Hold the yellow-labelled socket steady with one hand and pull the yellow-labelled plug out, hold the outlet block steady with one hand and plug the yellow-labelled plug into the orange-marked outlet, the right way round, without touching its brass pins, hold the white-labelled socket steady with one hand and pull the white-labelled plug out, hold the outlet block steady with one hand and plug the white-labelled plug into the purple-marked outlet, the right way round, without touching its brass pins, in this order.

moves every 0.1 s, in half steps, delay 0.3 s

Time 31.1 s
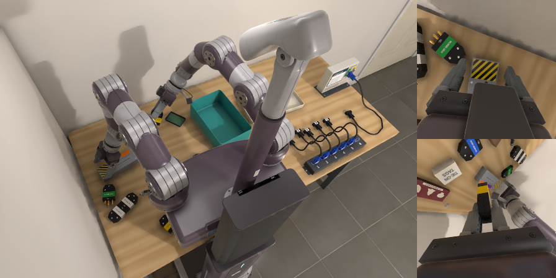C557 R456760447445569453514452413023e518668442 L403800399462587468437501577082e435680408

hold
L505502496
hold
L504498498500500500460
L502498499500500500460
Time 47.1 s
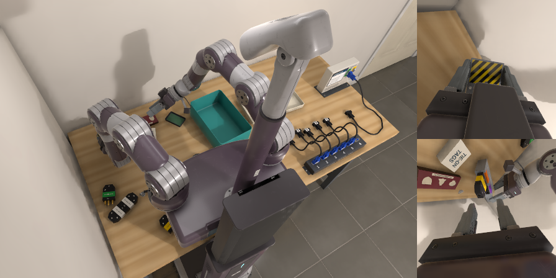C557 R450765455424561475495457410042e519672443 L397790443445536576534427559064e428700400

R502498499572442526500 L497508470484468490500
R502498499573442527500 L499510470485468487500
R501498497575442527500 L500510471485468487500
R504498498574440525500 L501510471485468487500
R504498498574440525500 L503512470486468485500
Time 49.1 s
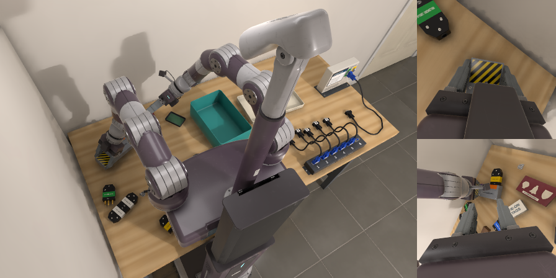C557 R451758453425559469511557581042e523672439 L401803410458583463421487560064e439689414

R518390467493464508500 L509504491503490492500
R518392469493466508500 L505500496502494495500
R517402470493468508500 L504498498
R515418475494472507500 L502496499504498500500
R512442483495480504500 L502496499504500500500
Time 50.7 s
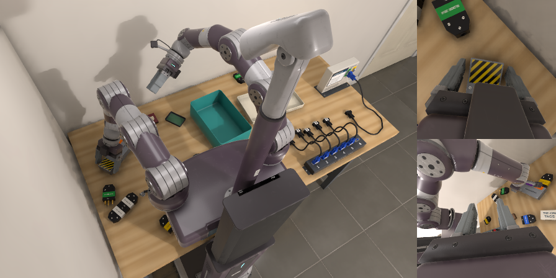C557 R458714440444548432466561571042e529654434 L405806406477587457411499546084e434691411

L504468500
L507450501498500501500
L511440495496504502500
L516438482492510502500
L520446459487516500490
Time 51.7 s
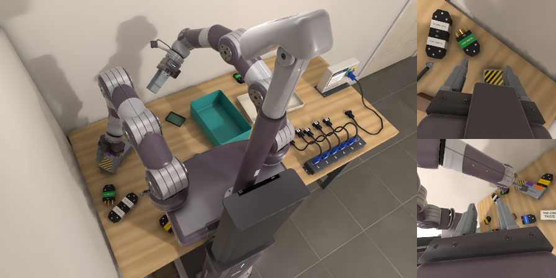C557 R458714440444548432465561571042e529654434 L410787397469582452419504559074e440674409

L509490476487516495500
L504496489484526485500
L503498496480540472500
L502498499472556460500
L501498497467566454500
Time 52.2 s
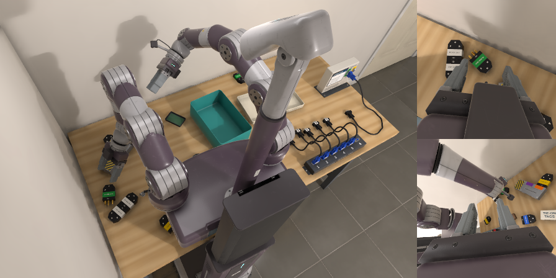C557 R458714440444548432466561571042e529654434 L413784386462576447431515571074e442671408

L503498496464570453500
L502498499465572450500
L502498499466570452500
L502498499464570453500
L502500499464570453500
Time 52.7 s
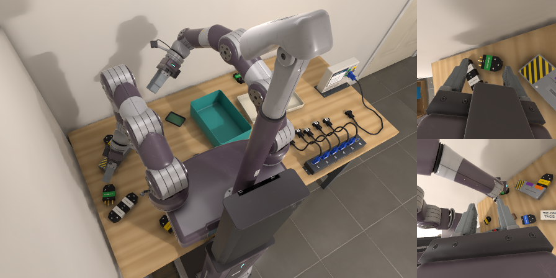C557 R458714440444548432466561571042e529654434 L413784386462576447494555583074e442671409

L502500499466568452500
L502498499466568452500
L501498497466570452500
L501498497466570452500
L502498499469562457500
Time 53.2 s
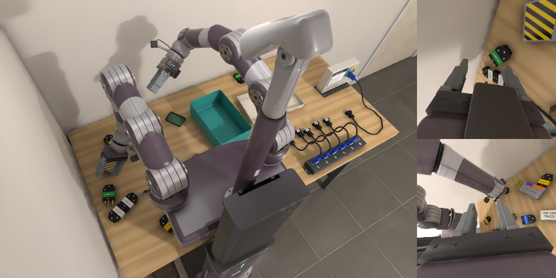C557 R458714440444548432466561571042e529654434 L413784386462576447568562540074e442671409

L502498499476548467500
L504500494485532478500
L507502486494518487500
L512504474498512492500
L520508457499514489500
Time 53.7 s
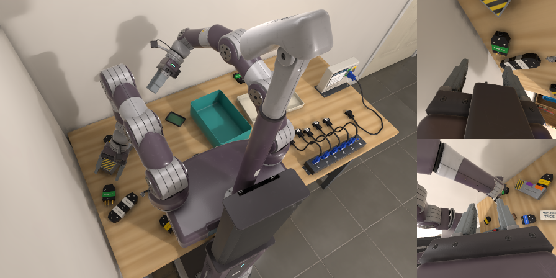C557 R458714440444548432466561571042e529654434 L413784385462576447592532479074e441671409

L523512442499520485500
L525516435500524482500
L528518429499524480500
L529516426499524479500
L529516431499524480500
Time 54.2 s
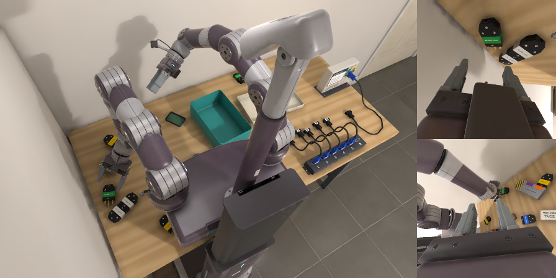C557 R458714440444548432465561571042e529654434 L417787375463580452591520463074e438671406

Re498504501 L525514441499522485500e458524467
L522510454498518487500
L516506468499512489500
L509502482499506494500
L506500493
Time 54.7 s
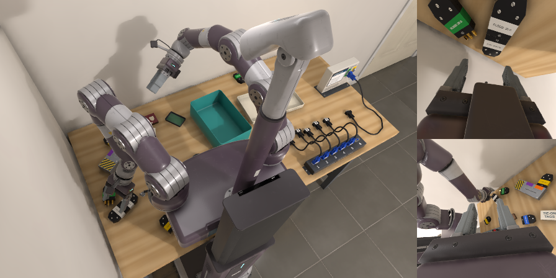C557 R458714440444548432465561571042e529654434 L424792357468586459582503443074e427676397

hold
hold
R500510504504498503500 L496492511500498504514
R496526511508494503500 L490486525498494510500
R492546520515490504500 L483480544496490515500
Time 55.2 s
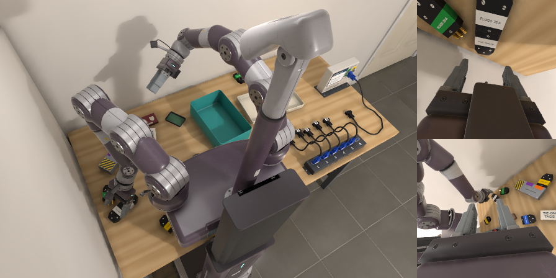C557 R458714440444548432466561571042e529654434 L426793354470587460580500440074e424678394

R486564527521486508500 L476474562494484520500
R483578535526484508500 L474470570495482522500
R480586538528482509500 L475470567495484522500
R480588538531482510500 L484476550497488517500
R480588536530482508500 L490484531500490513500
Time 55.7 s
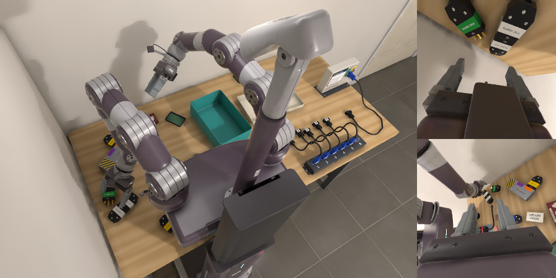C557 R455726446449554434456550575042e525661438 L421788365463581454585509448088e432674402

R481580534528484509500 L494492512508480516500
R483572530526486508500 L498496501518466525500
R487552524519490507500 L501498497529446537500
R493534514512494503500 L502498499538432546500
R499514507 L502498499541428549500
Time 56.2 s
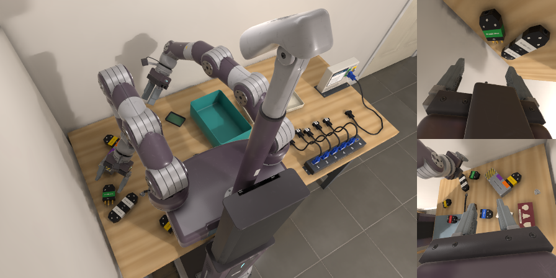C557 R449750456456567441440526575042e517680444 L417783375458575449590525464088e441671408

L504498498541426549500
R502498499 L502498499542424551500
L502498499542424551500
L504500498542426551500
R502498499501500502500 L504498498539426550500
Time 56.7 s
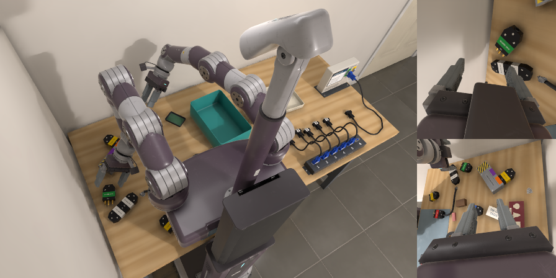C557 R447756459457571444436520575042e515687446 L417783375458575449568563537088e441671407

L502498499541426549500
L502498499542426551500
R504498498 L502498499542426551500
L502498499541428549500
L502498499532442540500
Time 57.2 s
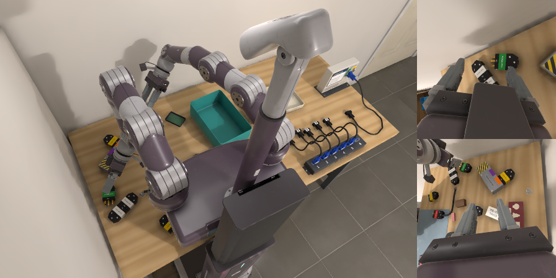C557 R447756459456571445436519575042e515687446 L417783375458575449489552585088e442671406

L502498499523458529500
L498500510516474515500
L494504525510486502500
L487508548508486498500
L481510567513482498500
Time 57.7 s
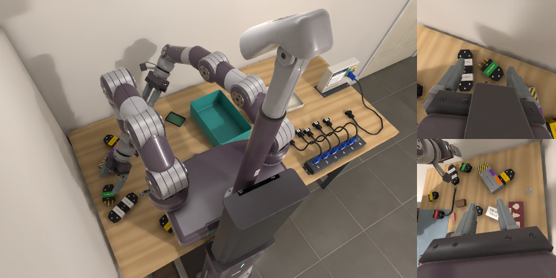C557 R447756459456571445436519575042e515687446 L417783376458575449432511573088e443671405

L475512583517478499500
L471514589517474499500
L474514585517476499500
L478512575517480499500
L484508554513486498500
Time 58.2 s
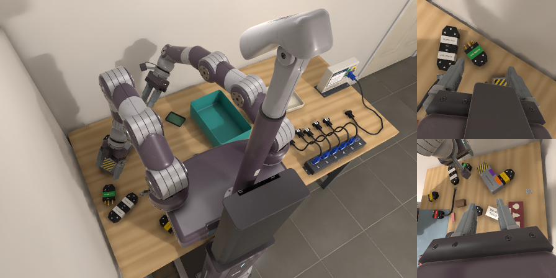C557 R447756459456571445436519575042e515687446 L411787393468581451420504559088e441672407

L489504534508490498500
L496500515
L502498504
hold
hold
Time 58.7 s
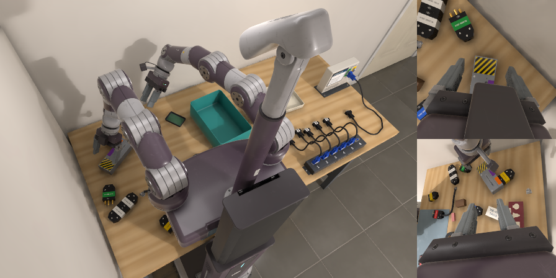C557 R447756459456571445436519575042e515687446 L406790409477586455411500546088e439677409

L498510492
L494526487
L492542488
L495554489
L498552492
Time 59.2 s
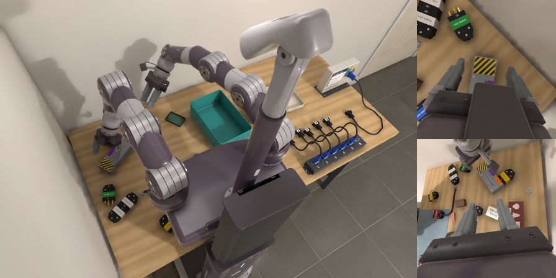C557 R447756459456571445436519575042e515687446 L406791408477587456411500546088e438678409

L500544496
L504530498
L504514498
L502504499
L502500499
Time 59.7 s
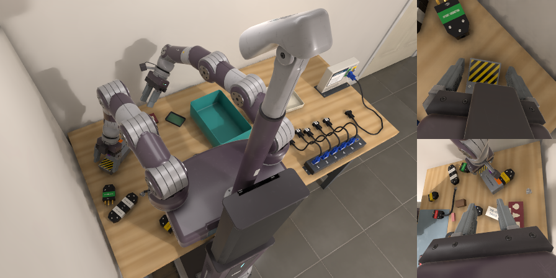C557 R447756459456571445436519575042e515687446 L404805406477586455411500546088e435690411

hold
L502498499500500500460
L502498499500500500460
L502498499500500500460
L502498499501500502490
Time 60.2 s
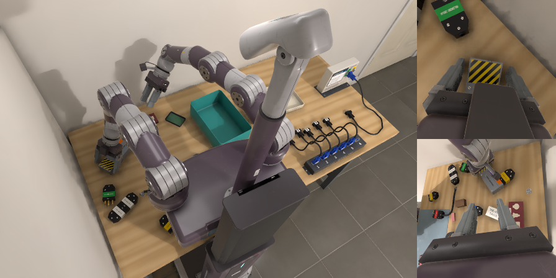C557 R447756459456571445436519575042e515687446 L404806406477587456411500546085e435692411

L502498499501500502490
L502498499500500500490
hold
hold
hold
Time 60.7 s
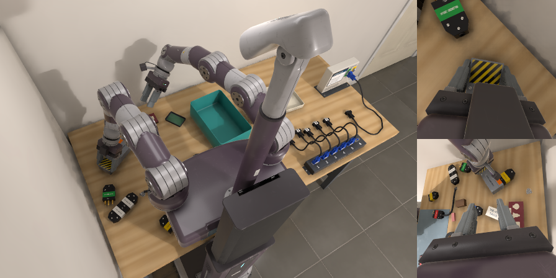C557 R447756459456571445436519575042e515687446 L404806406477587456411500546064e435692411

hold
L499494503500504504500
L496492506502508508500
L492486511502514513500
L488482517500520518500
L486480522501524521500
L484478523504526522500
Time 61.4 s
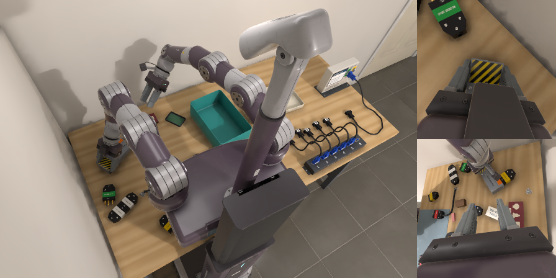C557 R447756459456571445436519575042e515687446 L404806407473586457413498549064e436691411

L485480525506528522500
L486482527509528520500
L488482526511530519500
L491482527511530519500
L491482527513530518500
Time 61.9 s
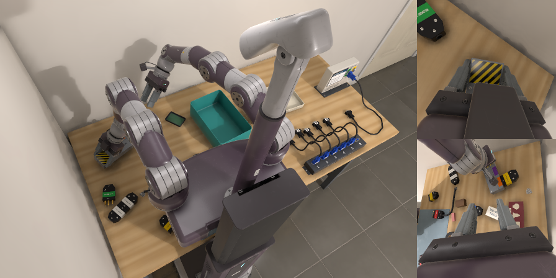C557 R447756459456571445436519575042e515687446 L399801413449580468428481567064e441689413

L492482526512530516500
L495484527514528515500
L496482529514528515500
L498482528514530515500
L499484525516530515500
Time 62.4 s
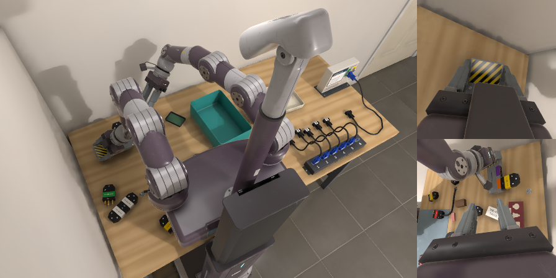C557 R447756459456571445436519575042e515687446 L395798421430571493454463581064e445688412

L499486525517530512500
L499486525517530512500
L500488524517530512500
L502488523518530509500
Re499506503 L502488523518530509500e466520485
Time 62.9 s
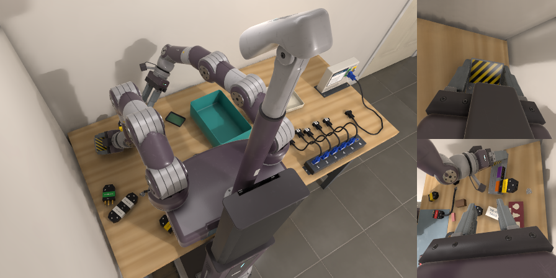C557 R447756459456571445436519575042e515687446 L394794429424560524484447583064e444691409

L500490524519532507500
L500492524518532505500
R501500497500500500489 L502494523519530502500
R497506495 L502494523519530502500
R493514490500500500488 L502494523519532502500
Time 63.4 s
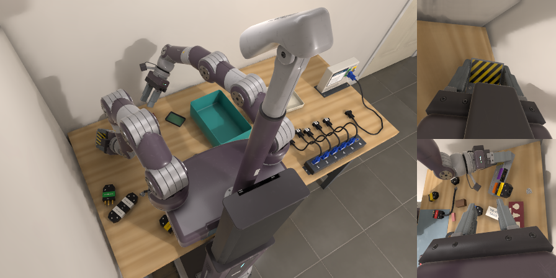C557 R447756459456571445436519575042e515687446 L395792436431547554512433574064e437696404

R486526485 L504494522518532500500
R481538478500500500489 L505494524517532499500
R477544475 L504494522515530499500
R478542477500502500490e481536493 L506496517513524498500
R482536480e482528495 L505498511510518498500
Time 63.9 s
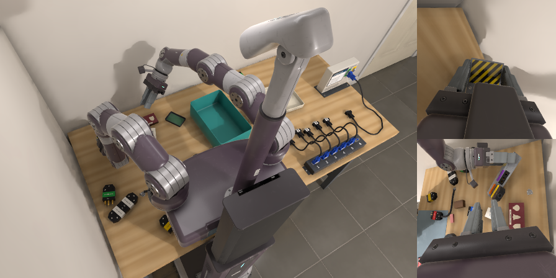C557 R444760458457571445436519575021e513690445 L396792444451536579531422555064e427702396

R489528485 L502496508506512499500
R495518489 L502496504503506501500
R498508492 L500496500
R500502496
hold
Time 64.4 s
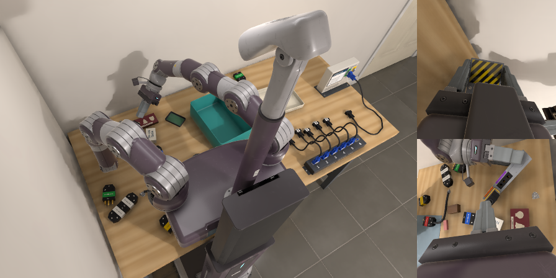C557 R438771452457571444437520575000e509698443 L397792448470528591539416539064e422707391

hold
R501502497505500497500
R499508498512502497500
R496512495520504495500
R495516494523504493500
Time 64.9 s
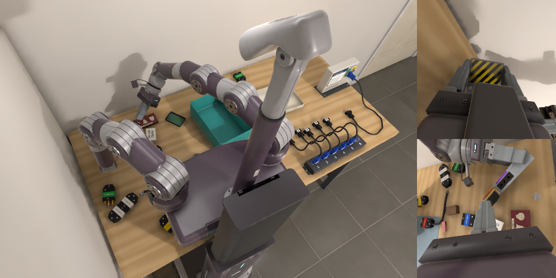C557 R437773451456571445437520575000e508700443 L397792448470528591539416538064e422707391

R496512495519504493500
R496508497514504496500
R498510496508502498500
R497510495
R497510493
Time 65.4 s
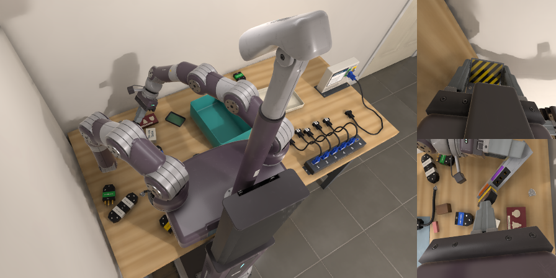C557 R435777450459581458440511579000e506694438 L397792448470528591539416538064e422707391

R496514491 L504494500501500502500
R493518490
R492522488 L505496502
R491524486
R490526485 L506496504503502501500
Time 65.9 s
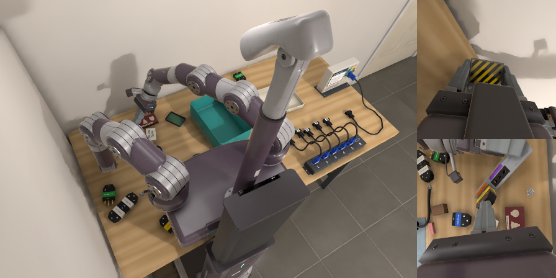C557 R435778450459583461441508580000e505695437 L397792448469528591540417539064e422707391

hold
hold
R490530483
R489532481
R489532481
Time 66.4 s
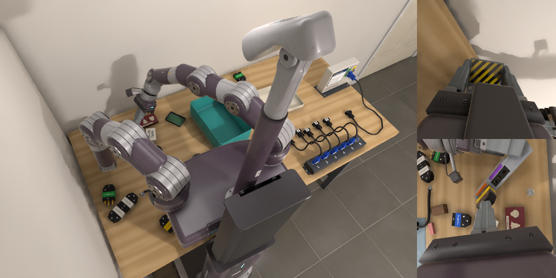C557 R434779450459582461441509580000e505696437 L397792448469529591540418540064e422707391

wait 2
R496514491 L504496500503500501500
R504498500 L502496499501500502500
R508490503
R512482506501500502500 L501494497
R519468511 L504494494500496500500
R525454519500500500521 L502496490496490500500
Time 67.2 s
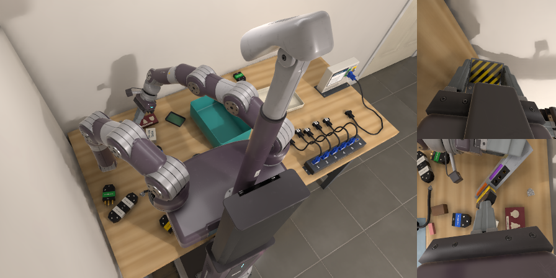C557 R434779450459582460441509580000e505695438 L396792448469530590540418541064e422706391

R531442527 L500498487493484499500
R532436531500500500540 L498500481490478498500
R534438530500500500540 L495500476487472500500
R529446524500498500540 L496500473484468499500
R522460518500498500520 L500500471483466497500
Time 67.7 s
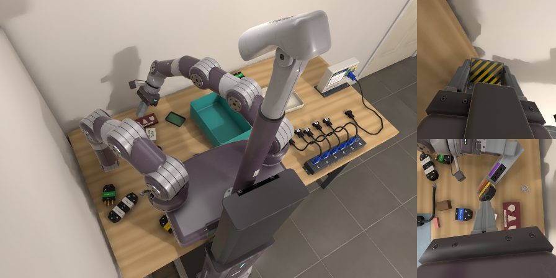C557 R439769455459582461441508580000e509687439 L396792446462532587538420546064e423704392

R516474510 L500500471485466496500
R509486505 L501500473485468496500
L502500472483468497500
L504500471482468495500
R504498498 L507498472484468494500
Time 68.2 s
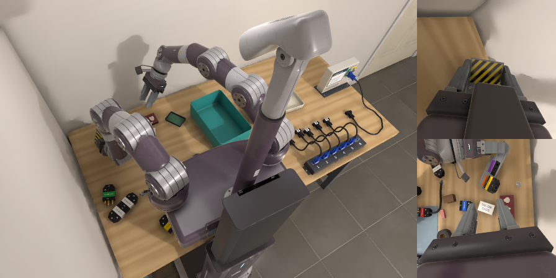C557 R446757461459582461440508580042e514678441 L394793439439543567522428566064e431698399

L507500472484468494500
L506500475485468492500
L507502472486468489500
L507504472486468489500
L508506474487468486500
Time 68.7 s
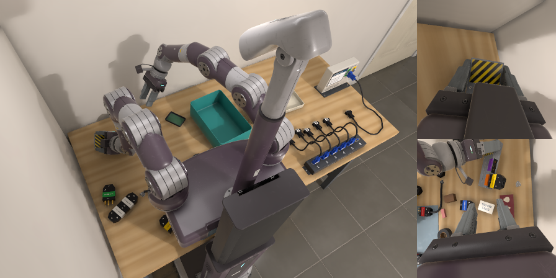C557 R446756461459582461440508580042e514678441 L394794432425554537498441581064e441693407

L509508473488470484500
L511510472490470483500
L514510473490470483500
L514508473490470483500
L514508473491470482500
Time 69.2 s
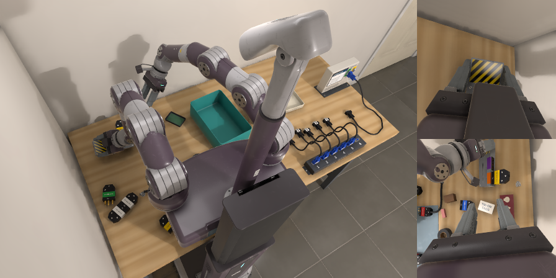C557 R446756461459582461440508580042e514678441 L394796424425566506467456583064e445689411

L515508475493470481500
L517510474493470481500
L518510474493470481500
L521510474494472478500
L522512476499472479500
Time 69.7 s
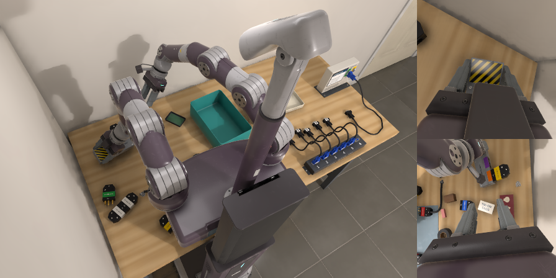C557 R446756461459582461440508580042e514678441 L397799416439576477438472574064e444689413

L520514477501472479500
L517512481502476481500
L517510485501482484500
L513506490503488488500
L507502492504492494500
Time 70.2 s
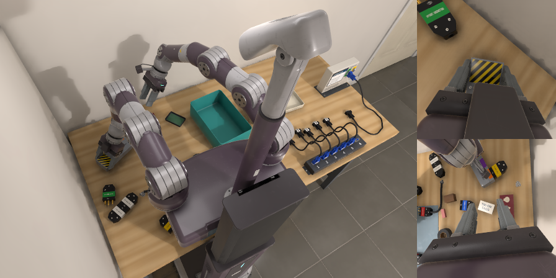C557 R446756461459582461440508580042e514678441 L402804409463583459417490555064e439690413

L505498496
L504498498502498499500
hold
hold
R503490496496502500500 L502500499503500501522
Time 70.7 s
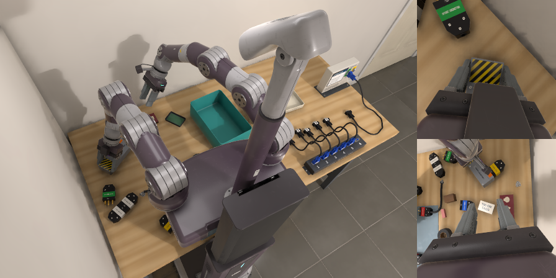C557 R446756461459582461440508580042e514678441 L405806406475586456411498546064e436692411

R503482492491504500500
R500470487486506498500 L504490498
R498458481479508497500 L504478500502500499500
R500448476472512498500 L505460502
R499442474468512498500 L506444499498502501500
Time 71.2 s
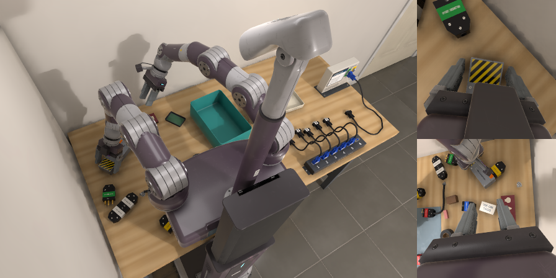C557 R446754461458581459442511580042e514677441 L405806406476586456411498545086e435692411

R499440474468512498500 L512438488494508501500
R499440474468512498500 L518440472489514501488
R499438474468514498500 L522452452485518501500
R498440477468514498500 L525464435480524501500
R499444479471510499500 L523474432480524501500
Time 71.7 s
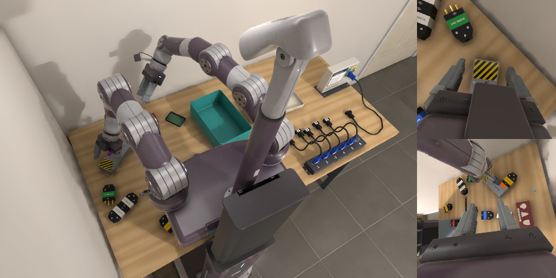C557 R444741455455570444451533580042e515674442 L406795405474586455412499548086e438681410

R498452481475508499500 L519478438483522501500
R498466486481506498500 L513484454487516500500
R502478490488504499500 L510490469488512499500
R502490495494502501500 L506494484487520491500
L504496494483532479500
